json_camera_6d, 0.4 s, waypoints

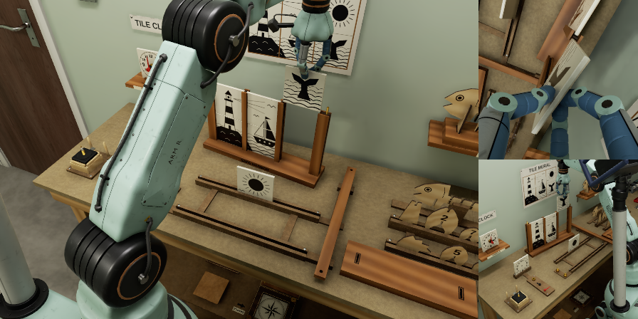R 167 -216 870, 1 75 66, 49 -58 65, 1, tips 0 -12 146, 5 5 144, -5 5 145. Base. Camera 754, -1 -75 -66
{"arm": {"position": [0.167, -0.216, 0.870], "rotation": [-0.870, -0.321, 0.375, 0.494, -0.577, 0.651], "gripper": 0.001, "thumb": [0.000, -0.012, 0.146], "index": [0.005, 0.005, 0.144], "middle": [-0.005, 0.005, 0.145]}, "base": [0.000, 0.000, 0.000]}

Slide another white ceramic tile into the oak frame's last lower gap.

{"arm": {"position": [0.167, -0.210, 0.876], "rotation": [-0.870, -0.321, 0.375, 0.494, -0.577, 0.651], "gripper": 0.025, "thumb": [0.000, 0.013, 0.130], "index": [-0.020, -0.012, 0.122], "middle": [0.022, -0.013, 0.121]}, "base": [0.000, 0.000, 0.000]}
